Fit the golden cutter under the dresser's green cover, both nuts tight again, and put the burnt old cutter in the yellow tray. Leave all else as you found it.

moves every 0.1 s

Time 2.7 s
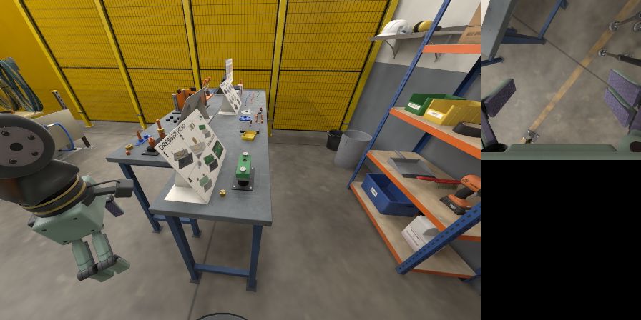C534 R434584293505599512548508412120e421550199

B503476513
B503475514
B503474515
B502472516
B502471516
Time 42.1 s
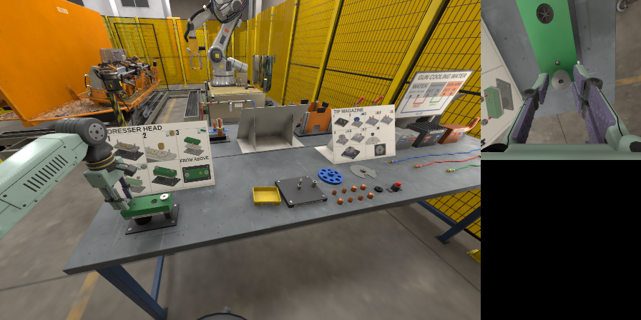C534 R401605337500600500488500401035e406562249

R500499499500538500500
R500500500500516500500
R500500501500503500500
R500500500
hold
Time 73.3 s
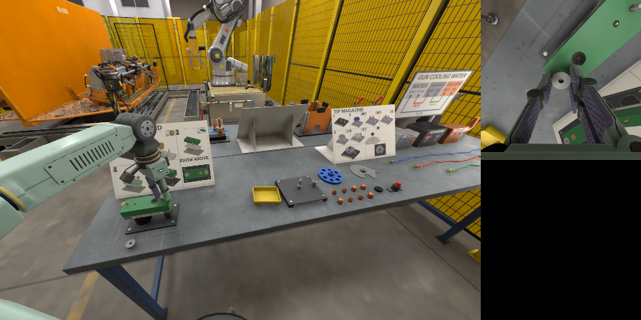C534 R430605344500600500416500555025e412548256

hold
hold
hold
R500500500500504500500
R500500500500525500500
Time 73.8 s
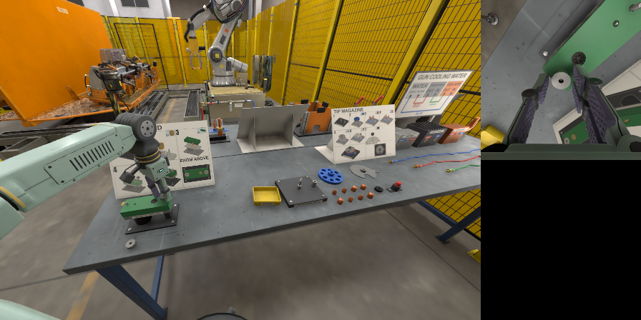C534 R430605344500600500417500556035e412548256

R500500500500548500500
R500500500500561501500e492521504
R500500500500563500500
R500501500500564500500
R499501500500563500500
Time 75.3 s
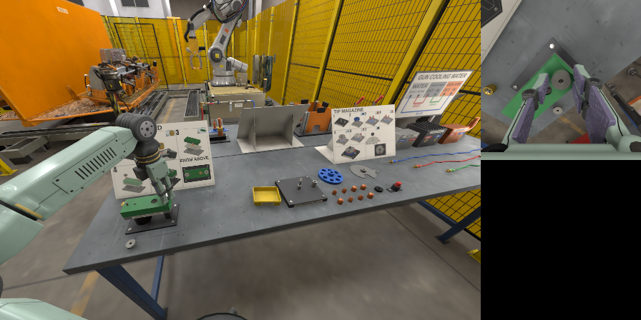C534 R430605344500600500578500437035e407561258

R500500501500563500500e501496499
R500500500500563500500
R500500500500565500500e500500500
R500501500500565500500e500499499
R500500500500562500500
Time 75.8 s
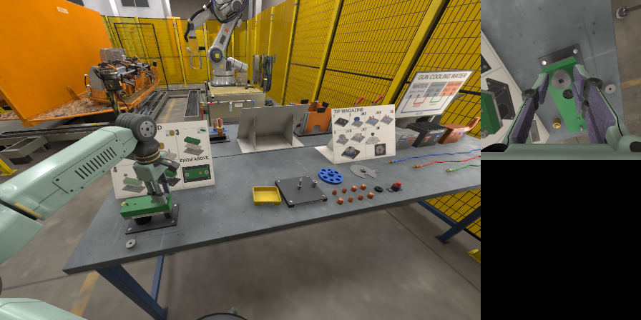C534 R430605344500600500476500403035e408560258

R500500500500558500484e501496499
R500500500500539500500
hold
hold
R500500500
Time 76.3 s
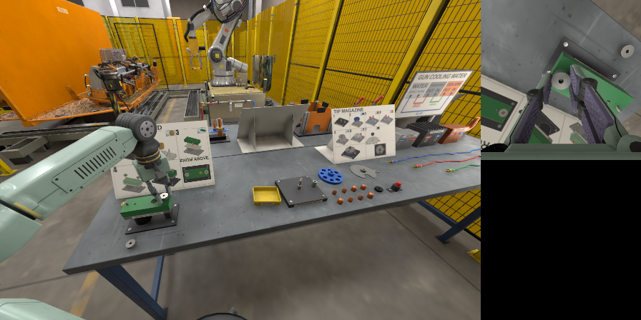C534 R430605344500600500428500430026e408560258

hold
R500500500500496500500
R500500500500475500500
R500500500500452500500
R500500500500439500500
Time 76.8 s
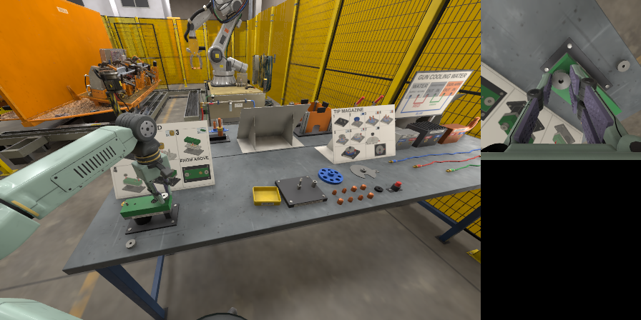C534 R430605344500600500446500416025e408557258

R500500500500438500500e506480496
R500500500500437500500
R500500500500436500500e502494499
R501499500500437500500e501498500
R501499500500436500500e499504501
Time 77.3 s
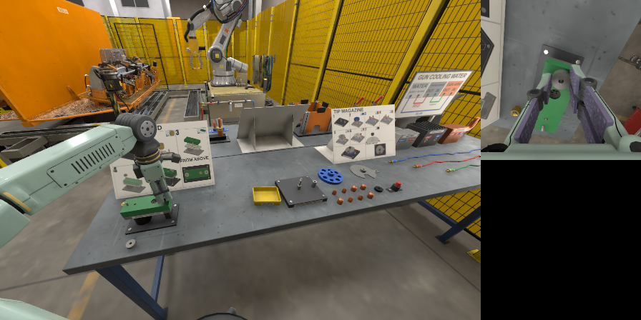C534 R430605344500600500560500420025e410551256

R501499500500436500500
R500499500500437500500e499503501
R500499500500436500500
R501499501500436500500e499501500
R501499501500437500500e500500500
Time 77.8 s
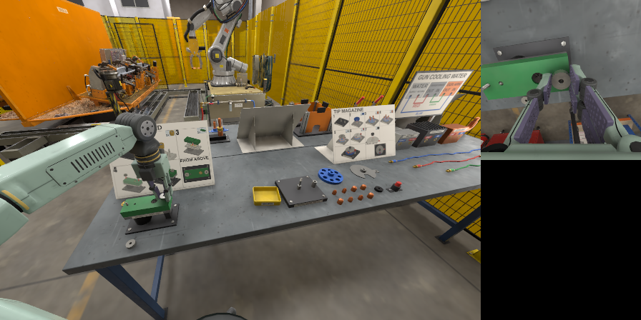C534 R430605344500600500598500520025e410551256

R501499501501436500500e499503501
R500499501501437500500e500501500
R500498501500436500500e501497500
R500498501500437500500e500500500
R500498501500436500500e500500500
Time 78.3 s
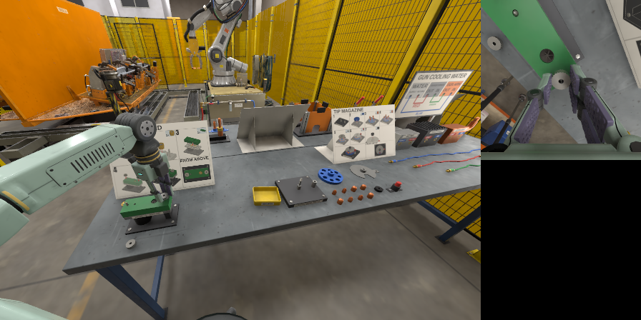C534 R430605344500600500525500597025e410551256

R500498501500436500500e499502501
R500498501500437501500
R500498501500437501500e505486498
R500498500500441500500
R500498500500461500500
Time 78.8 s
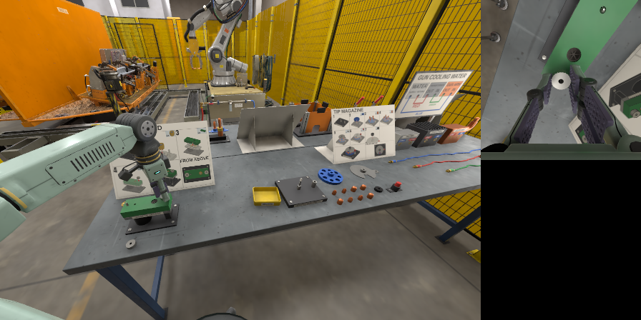C534 R430605344500600500425500566025e412547256

R500499500500484500500
hold
hold
R500492500e498506501
R500485498500503500500e496510500
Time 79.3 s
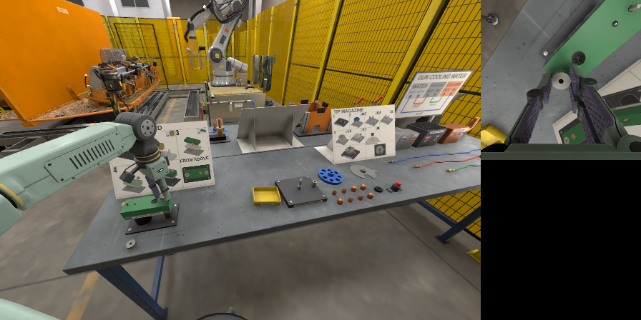C534 R430603344500600500416500555025e412546256

R501484487500513500500e494511491
R502488473500525500500
R504493457500538500500
R505501448500544500500e493513454
R504520454499538500500e494516458
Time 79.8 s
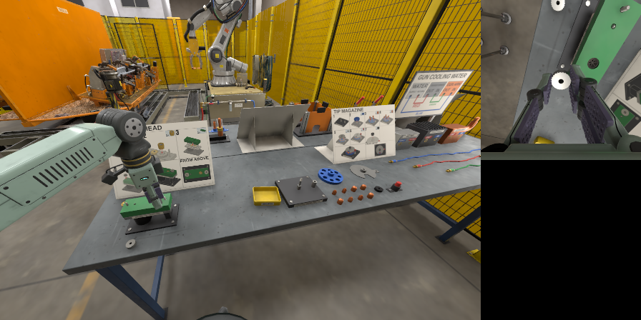C534 R432598329500600501452499587025e409552242

R503538469499526500500e493524472
R501553485499515500500
R500555495499507500500
R500546499500503500500
R501535500500502500500
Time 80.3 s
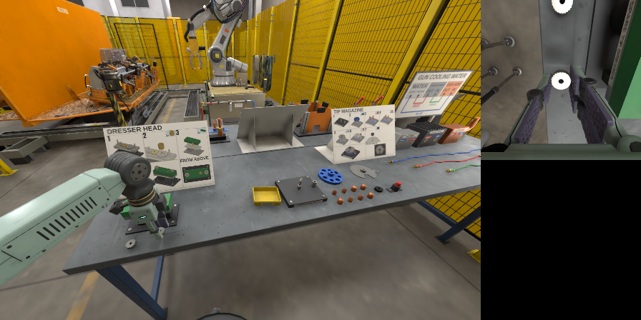C534 R433622320500600500477500597025e406564234

R501523500
R501515500
R500508500
hold
hold
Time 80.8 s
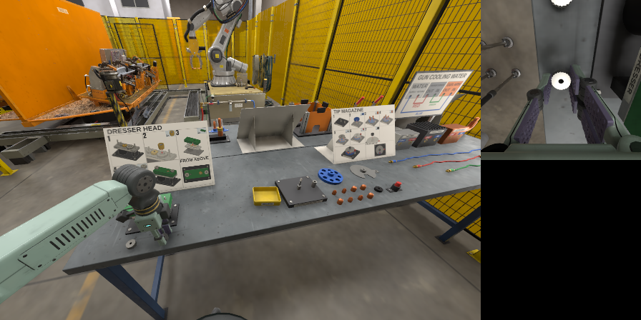C534 R433629320500600500477500597025e405567234

R500501500500500500517
hold
hold
hold
hold
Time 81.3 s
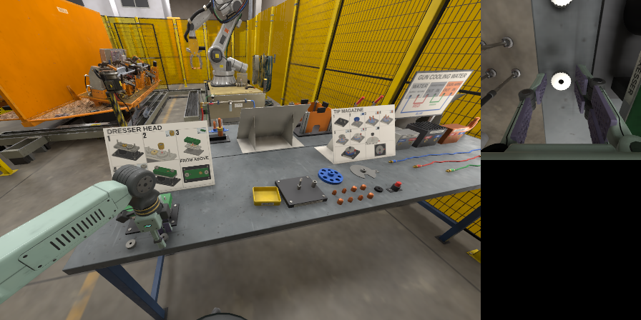C534 R433629320500600500477500597043e405568234

hold
R500494500
R500484500
R499470500
R499458500
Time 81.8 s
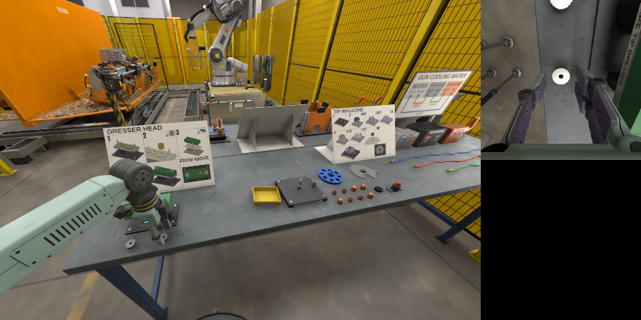C534 R433623320500600500477500597042e406564234

R499451502e505480502
R497449505
R492457511499500505534
R488472516496500515500
R484488520494500523500
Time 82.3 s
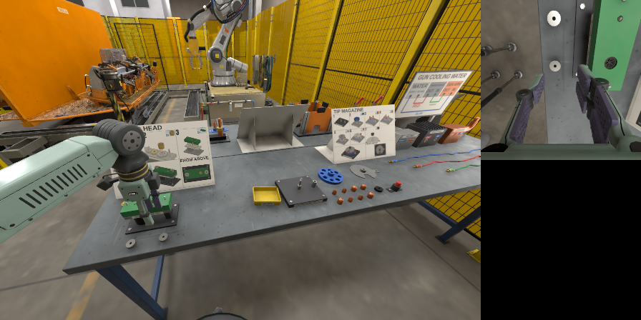C534 R430601324491600498477500597050e409551240

R481495525494500527500
R478498528494500528500e513480546
R478499529495500528500e509495548
R480502526495501526500e510498544
R485505520496501521500
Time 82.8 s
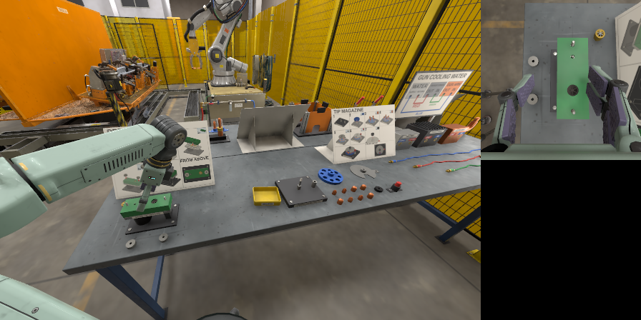C534 R420600336451586488477500597076e415543262

R490511513498500514500
R494519507499500507500
R497524503
R499524501
R500517500501500500475
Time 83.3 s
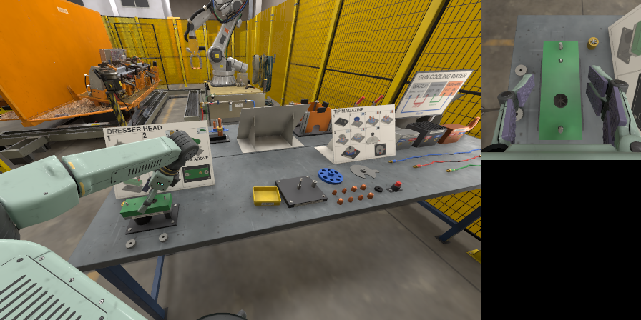C534 R416609341437577485478501597076e416545270

R500509500
hold
hold
hold
hold
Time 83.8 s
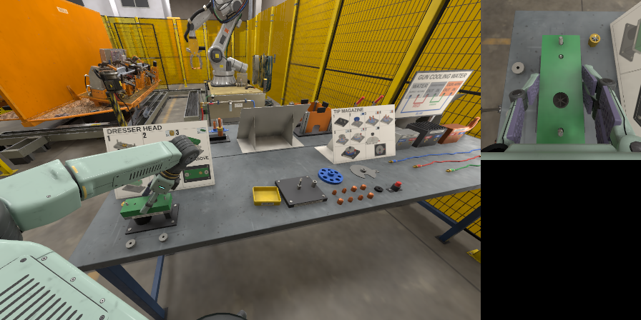C534 R416611341437577486477500597058e416546270

hold
hold
hold
hold
R500493500
R500485500
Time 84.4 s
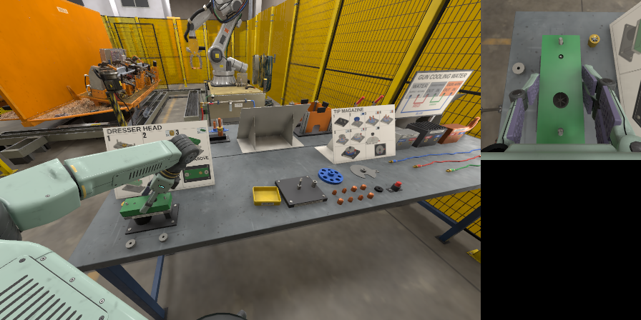C534 R416609341437577486478500597058e416546270

R500478500
R502475500500501500500
R510475501500503500500
R520479501499506501500
R536487501499511501500
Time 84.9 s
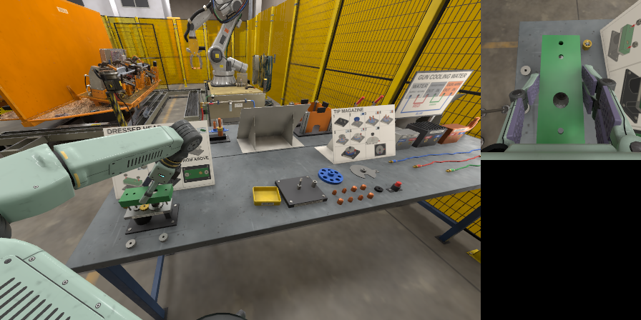C534 R422598341436576489484500599058e419540268

R550496502500516500500
R557500502500518500500
R558501502500518500500
R558503502500518499500
R556508502500518499500e510502523
